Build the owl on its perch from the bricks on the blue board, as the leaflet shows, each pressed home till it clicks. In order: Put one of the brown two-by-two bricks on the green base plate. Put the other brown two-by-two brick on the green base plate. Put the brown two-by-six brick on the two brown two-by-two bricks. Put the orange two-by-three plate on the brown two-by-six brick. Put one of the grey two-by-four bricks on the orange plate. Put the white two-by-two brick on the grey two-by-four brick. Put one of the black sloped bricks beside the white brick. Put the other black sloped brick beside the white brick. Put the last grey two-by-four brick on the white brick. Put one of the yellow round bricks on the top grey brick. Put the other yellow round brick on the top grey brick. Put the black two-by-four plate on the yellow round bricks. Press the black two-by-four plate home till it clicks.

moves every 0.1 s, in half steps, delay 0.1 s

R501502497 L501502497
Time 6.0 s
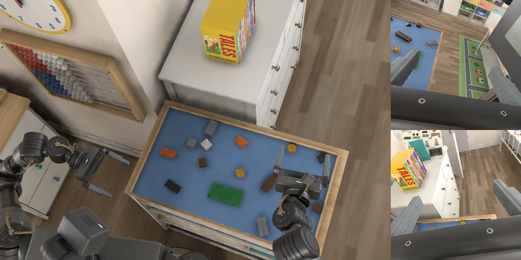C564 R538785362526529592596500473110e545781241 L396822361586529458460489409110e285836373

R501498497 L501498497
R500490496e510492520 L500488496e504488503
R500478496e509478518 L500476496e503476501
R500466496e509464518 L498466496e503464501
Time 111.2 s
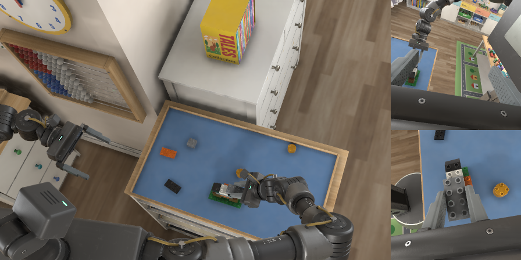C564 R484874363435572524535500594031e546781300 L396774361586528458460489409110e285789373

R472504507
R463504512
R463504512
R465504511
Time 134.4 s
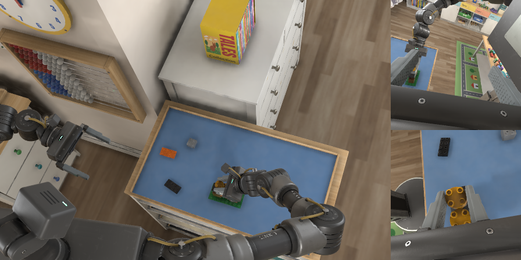C564 R469872368436573523534500594031e543785306 L396774361586528458460489409110e285789373

R501514497
R501518497499500498500
R500520496498500496500
R500516496
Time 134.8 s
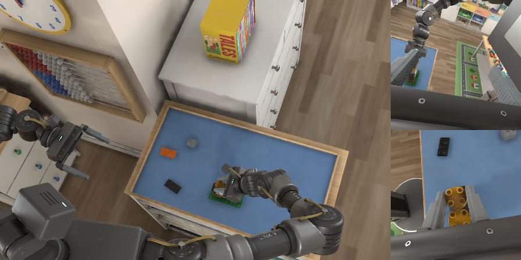C564 R469873368436573523534500594031e542786307 L396774360586528458460489409110e285789373

hold
hold
R503510496
R502502495500500500515
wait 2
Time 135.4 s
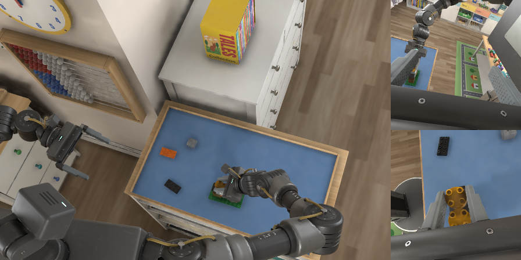C564 R469873368436573523534500594031e542786307 L395774360586528458460489409110e285789373

R499500498
hold
hold
hold
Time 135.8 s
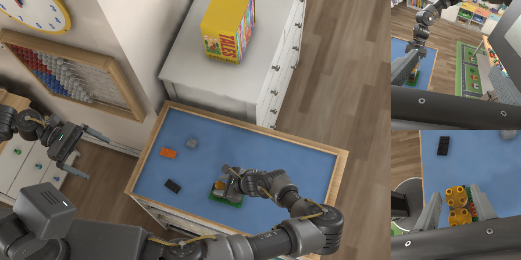C564 R469873368436573523534500594046e542786307 L396774360586528458460489409110e285789373

hold
hold
hold
hold
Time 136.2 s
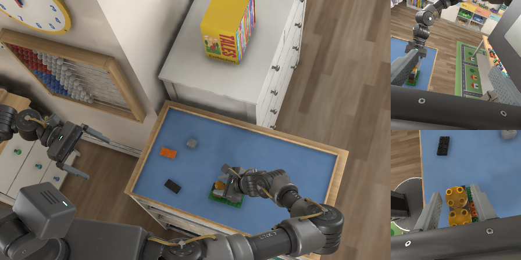C564 R469873368436573523534500594046e542786307 L396774361586528458460489409110e285789373

R498478496500500500506
R491454500500502500500
R463448507500506500500
R435460513499512498500
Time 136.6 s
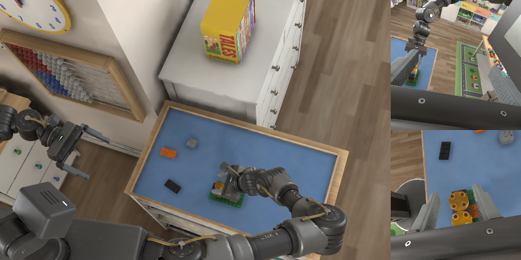C564 R466866369436573524536500593052e543783306 L396774360586528458460489409110e285789373

R414496516499514498500
R409534519499516498500
R412560517499516498500
R419568516499514498500
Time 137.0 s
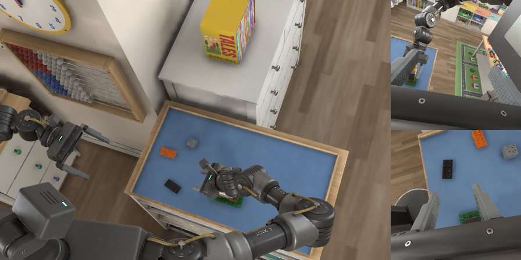C564 R450868372440574529544500590052e538790312 L396774361586528458460489409110e285789373

R420572514499514498500
R421572513501514497500
R421572513501514497500e422564532
R424570514499514498500
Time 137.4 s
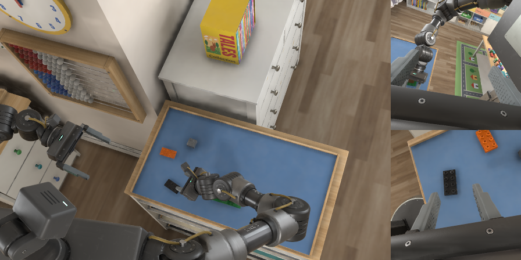C564 R433883376444575535553500585052e525805318 L396774361586529458460489409110e285789373

R437558512499512498500
R453546508501510497500
R475526504
R492510497
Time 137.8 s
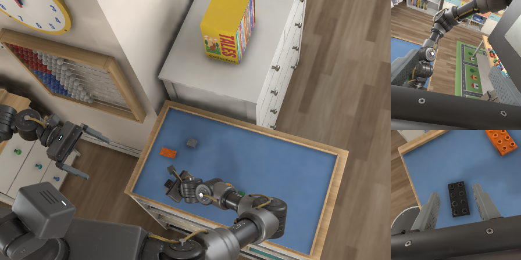C564 R421894379448576539560500580052e511815322 L395774361586528458460489409110e285789373

R501502497500500500500
hold
hold
hold
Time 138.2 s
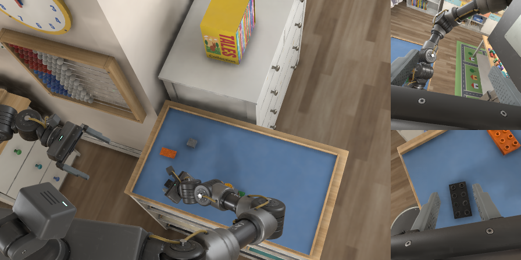C564 R421894378448576539560500580052e509816322 L396774361586528458460489409110e285789373

hold
R502500499
hold
hold
hold
